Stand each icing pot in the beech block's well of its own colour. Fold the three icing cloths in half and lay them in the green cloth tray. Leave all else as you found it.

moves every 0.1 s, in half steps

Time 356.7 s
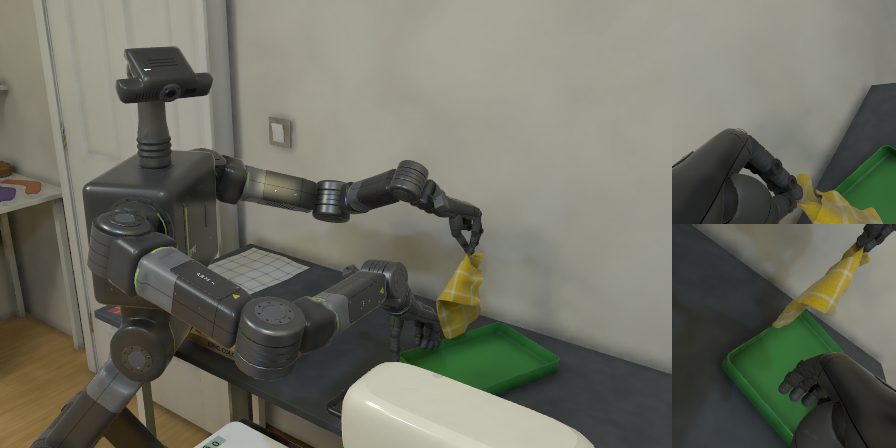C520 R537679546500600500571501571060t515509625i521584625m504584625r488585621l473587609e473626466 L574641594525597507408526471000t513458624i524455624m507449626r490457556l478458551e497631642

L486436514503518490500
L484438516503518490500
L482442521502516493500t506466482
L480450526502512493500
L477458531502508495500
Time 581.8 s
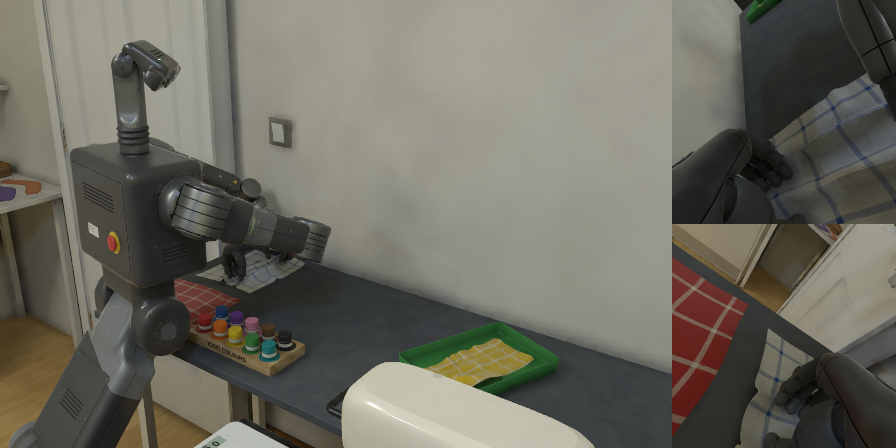C520 R427705691500600500429500570027t515526624i521568625m504567625r488568622l472570609e483644609 L453705725503600502415501552035t515479624i521429625m504429625r487429622l473426609e369622715

Rr500498500l500498500 Lt501489498i500505499m500502499
Rt500505499i500498500m500499500r500495500l500495500 Lt501486497i500506499m500503499
Rt501511498i500496499m500498499 Lt501486497i499507499m500503499r500501500
R501506497t501514497i500494499m500497499 Lt500492499i500507499m500503500r500502500l500502500
Lm500503500
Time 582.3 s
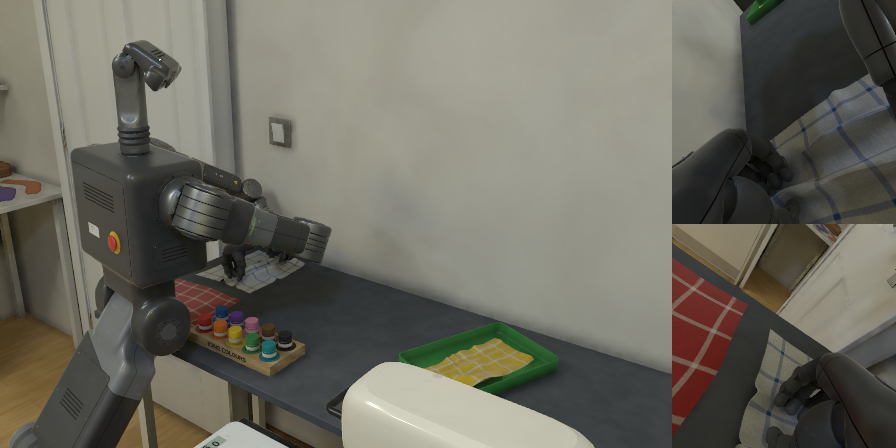C520 R426705691499600500429499570017t516534622i521566625m504565624r488563622l472565609e483644608 L453705725503600501415502553018t516465621i521431625m504432624r488434622l473432609e370622715

Rt500507499i499494499m500498500r500498500l500499500 Lt500497500i500507499m500503500r500503500l500503500
R504506494499500498500i499494499m500498500l500498500 Lt500497499i500508499m500503500r500503500l500503500
Rm500498500r500498500 L494508500t500497499i499509499m500503500l500503500
Rt500503499i500493499m500497500r500498500l500497500 Lr500502500
Rt500503499i500492498m500497500r500497500 Lt500498500i499509498m500502500r500502500l500502500
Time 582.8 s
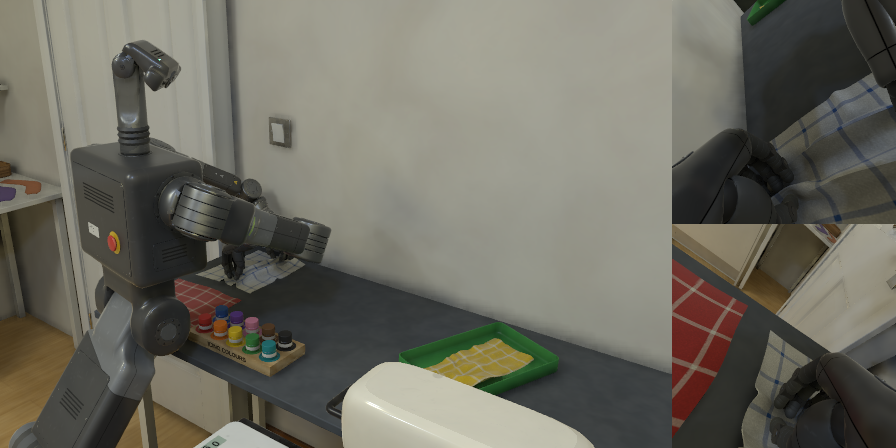C520 R426705691499600501429499570008t516541621i521565625m504562624r488561622l472563609e483644608 L454705725503600501415502553011t516461621i521433625m504437624r488438622l472436609e370622715

Rl501497500 L492510503t500498500i500509498m500502500r500502500l500502500
R505508496t500502500i500492498m500498500r500498500 Lt500498500m500502500r500502500l500502500
Rt500502500 Lt500498500i500509498m500502500
Rr500499500l500499500 Li500510498r500502500l500502500
Rt500502500i500493499m500499500r500498500l500498500 Lt500498500m500502500
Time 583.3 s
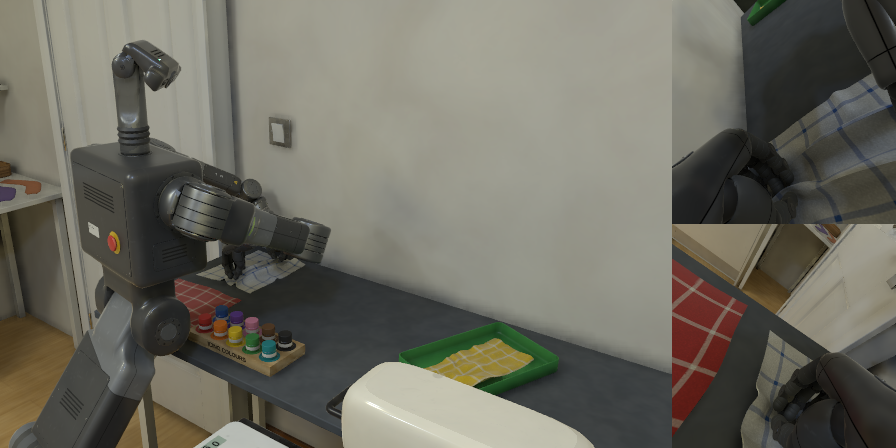C520 R426705691499600501429499570001t516544621i521561624m504559624r488558622l473560609e483644609 L454705725503600501415502553006t516458621i521434625m504439624r488441622l472439609e370622715

R506508494t500502500m500498500 Li500510498r500502500l500502500
Ri500493499r500498500 Li499510498m500502500
Rt500502499i500492498m500498500r500498500l500498500 Lt500498499r500502500l500502500
R499498498500500500500t500502499m500498500r500498500 L499498498500500500500i499510498m500502500
Rr500498500l500498500 Li500510498
Rt500502500i499495499 Lt500498500r500501500l500501500
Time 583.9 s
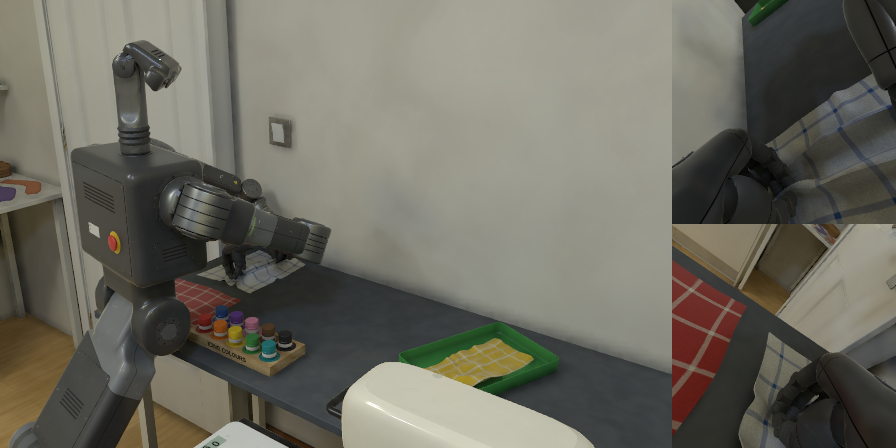C520 R426705691499600501429498570000t516546620i521556624m504556624r488554622l473556609e483644608 L454705725504600501415503552000t516458621i521443624m504442624r488444622l472442609e369622715

Rm500499500l500499500 Li500504499m500502499r500501500
Rm500499500r500499500l500499500 Lt500496499i500504499r500502500l500501500
R501498497t501504499i500495499m500498500r500499500l500499500 Lt500496499i500505499m500503500l500502500
Rr500498500l500498500 Lm500502500
Rt499494503i500499500m500499501r500497500l500497500 Lt500495498r500501500
R501498497t499496503i500496500m500497501r500495500l500495500 Lt500494498i500506498m500503499r500502500l500501500
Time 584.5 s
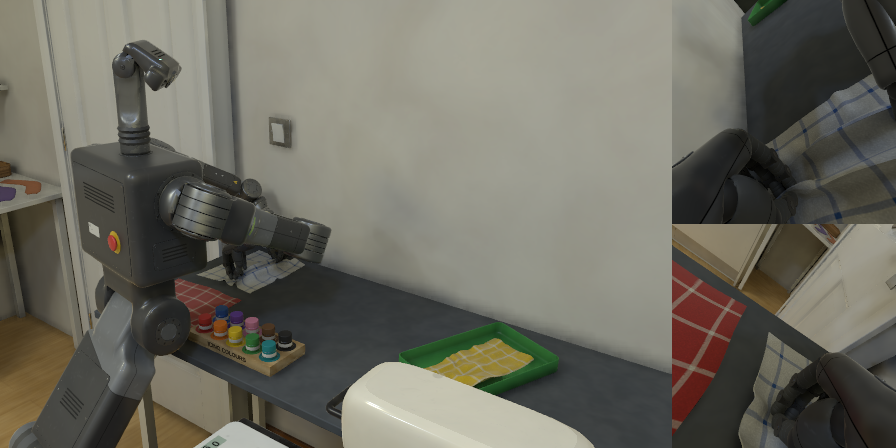C520 R426705691499600501429498570000t515543623i521556625m504554625r488551622l472553609e483644608 L454705725504600501415503552000t516458622i521443625m504443625r488446622l472444609e369622715

R499492498501500497500m500497501r500495500l500495500
R500488494504500494500t500501501i500496500m500496500
R501484485506500494500t500504500i500495500m500495500 Ll501501500
R502486474507500491500t500505500m500495500 Li499506498
R501490468509500490500t500505500i500494499 Lm500503499
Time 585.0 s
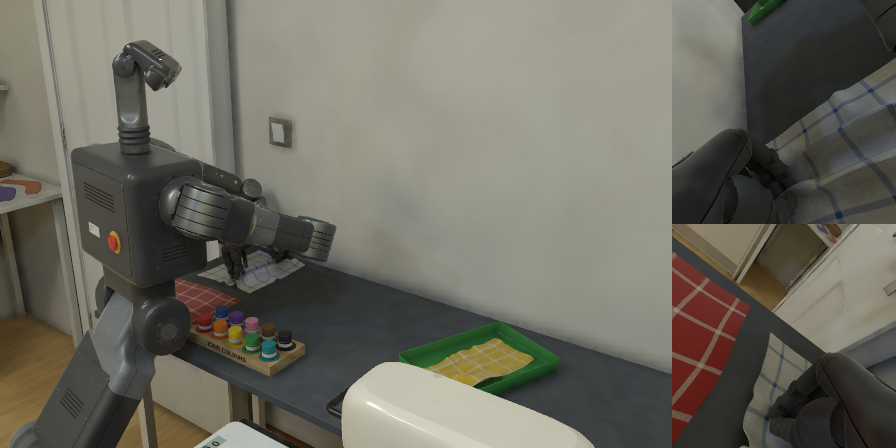C520 R427702688505600506429499570000t514541625i521552626m504549626r488547622l472549609e486642607 L454705725504600501415503552000t516458622i521443625m504443625r488447622l473445609e369622715

R501496468509500490500t501504499i500496499m500498499
R503502473507500491500t501511496i499493497m500496498 Lt500493498
R502506480504500494500t502518494i498489496m501494497
R500508489t500502499i499500500m500502499r500504500l500504500
R499510496t502513496i500493497m501496498r500500499l501500500 Li500507498r500501500
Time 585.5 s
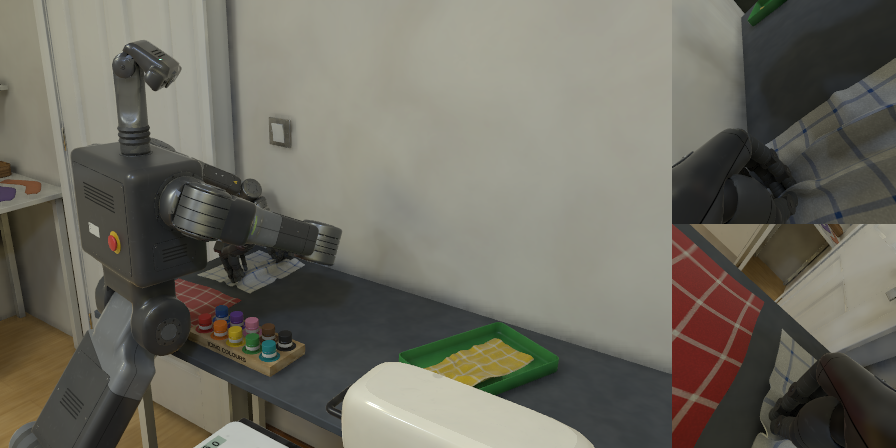C520 R427704683510599510429500570000t514542625i521551626m504549626r488549622l472551609e489643603 L454705725504600501415503553000t516457622i521443625m504443625r488447622l473446609e369622715

R499510498t503518494i500489496m501495498r500499500l500499500 Lm500504499l500501500
R499506498502500499500t503519494m501493498l500498500
Ri498489496 Lt500492497
R498502494t502517494 Lr500501500
Rt502518494 Li499507497
R501502496
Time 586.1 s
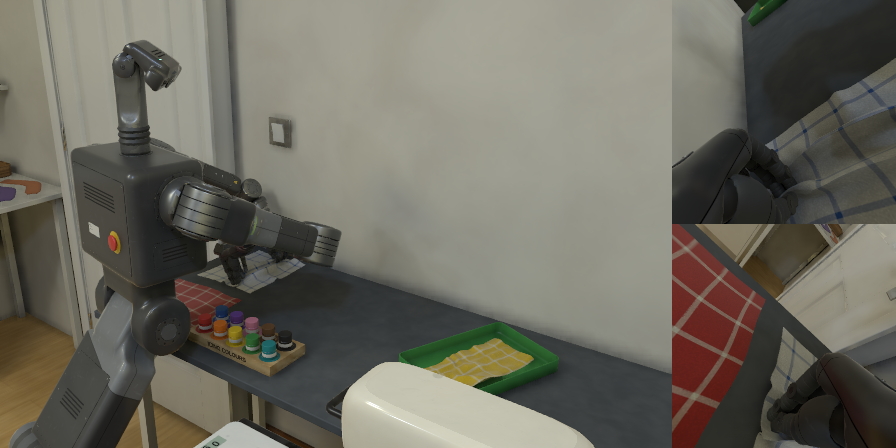C520 R427705684510599511429499570000t514544625i523549625m504548627r488547622l472549609e489644602 L454705725504600501415503552000t516458622i521444625m504444625r488449622l473447609e369622715

hold
L499496498502500499500
L499492498504500499500
L499486496506500498500
L500480494505500496500
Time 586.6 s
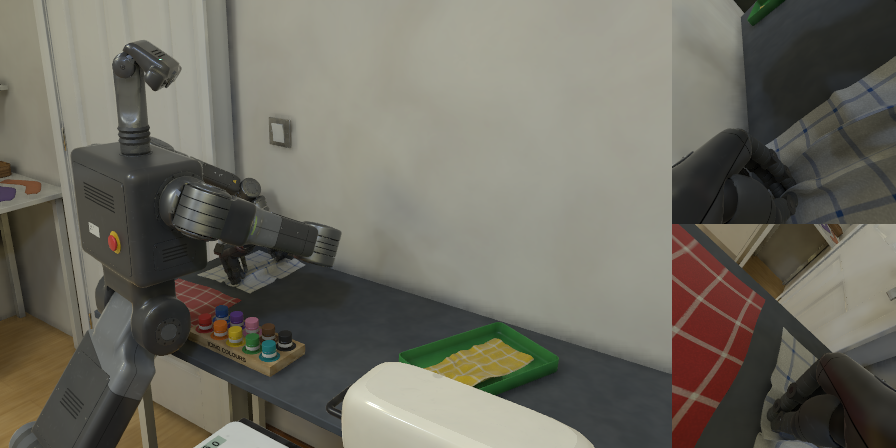C520 R427705684510599511429499570000t514544625i523549625m504548627r488547622l472549609e489644602 L453704725504600503415502553000t516458622i520443625m504444625r488449622l473447609e368621715

L500474494507500495500
L498470494509500495500
L497468492509500495500
L497470491509500495500
L495470491511500494500
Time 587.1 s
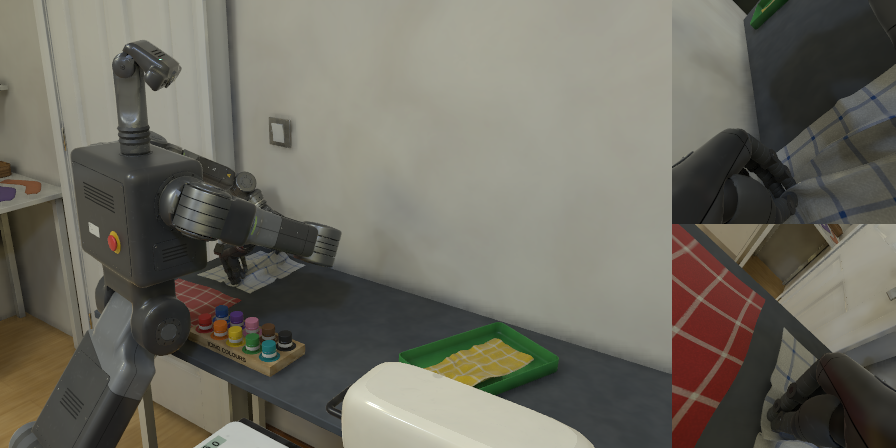C520 R427705684510599511429499570000t514544625i523549625m504548627r488547622l472549609e489644602 L453697724509599511415502553000t516458622i520443625m504444625r488449622l473447609e363615716

L494470489511500494500
L494470489511500494500
L496470489509500495500
L494472489509500495500
L493476487509500495500
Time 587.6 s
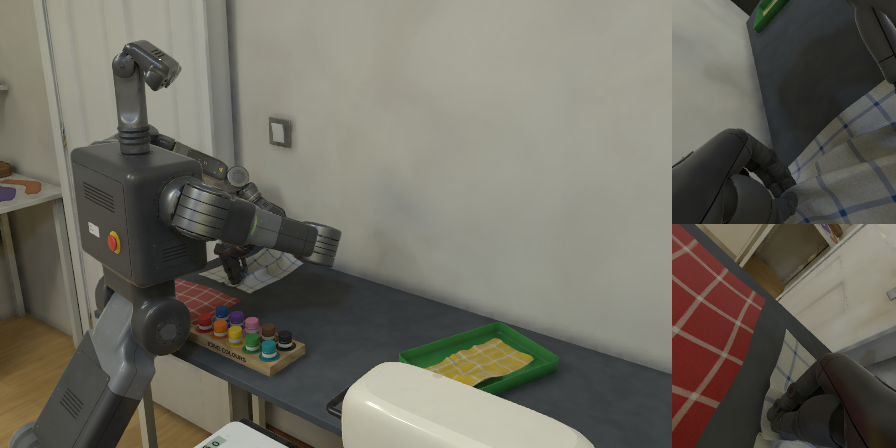C520 R427705684510599511429499570000t514544625i523549625m504548627r488547622l472549609e489644602 L452690722514597520415502553000t516458622i520443625m504444625r488449622l473447609e358609717

L494480489507500495500
L497484491505500496500
L497488492
L498490494502500499500
hold
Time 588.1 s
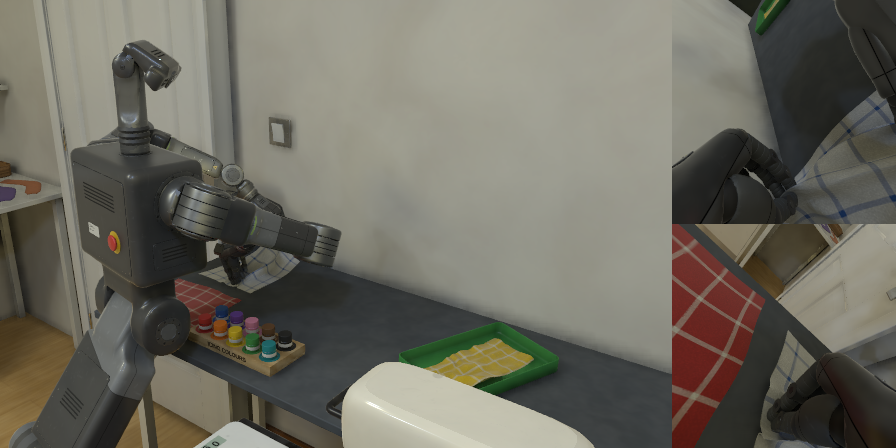C520 R427705684510599511429499570000t514544625i523549625m504548627r488547622l472549609e489644602 L451686721517596524415502553000t516458622i520443625m504444625r488449622l473447609e355605717

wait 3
L501498497
L502496499
L503496501
L503496501
L502496499
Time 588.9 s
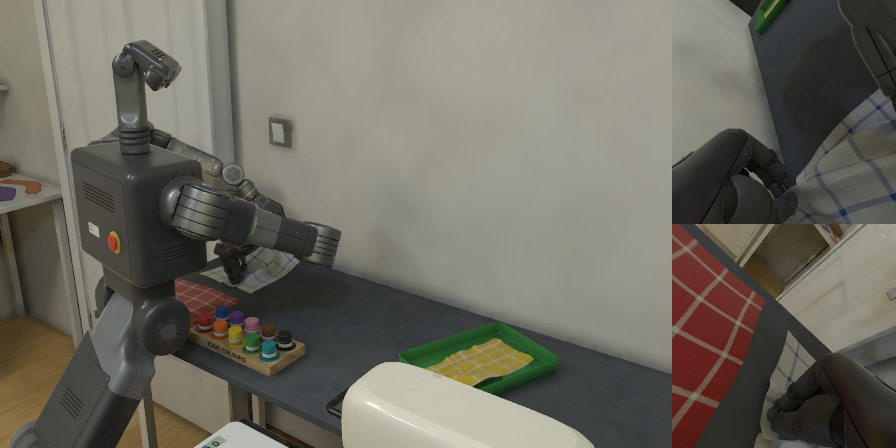C520 R427705684510599511429499570000t514544625i523549625m504548627r488547622l472549609e489644602 L451686721517596524415502553000t516458622i520443625m504444625r488449622l473447609e355605717

L503494501
hold
hold
hold
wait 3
R496502499506500504500
